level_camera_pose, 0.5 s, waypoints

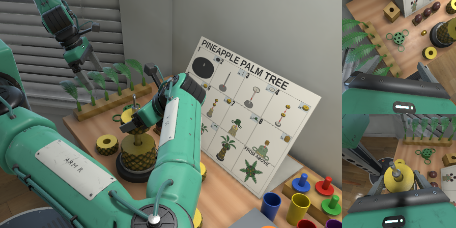R -93 549 682, -61 68 41, 56 0 83, 83. L -252 563 925, 40 92 -3, -7 0 -100, 110. Camera 727, 0 61 79, 100 0 0
R477637421439568541556500583083 L437641481540592497493500400110

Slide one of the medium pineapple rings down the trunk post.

R477653421439568541556500583081
